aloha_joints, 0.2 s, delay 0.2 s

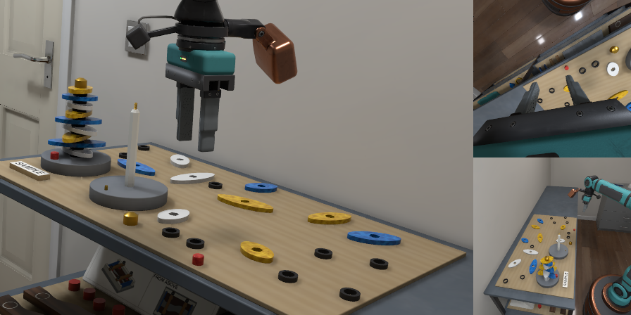R joints 33 -5 91 1 92 -31, 522 -294 223, 4 0 -100, 3 100 0, 54. Base. Camera 61 -1079 417, 55 80 -23, 84 -54 11
[0.576, -0.089, 1.592, 0.020, 1.598, -0.544, 0.49, 0.000, 0.000, 0.000]

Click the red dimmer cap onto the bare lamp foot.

[0.520, -0.119, 1.789, 0.073, 1.317, -0.417, 0.27, 0.000, 0.000, 0.000]
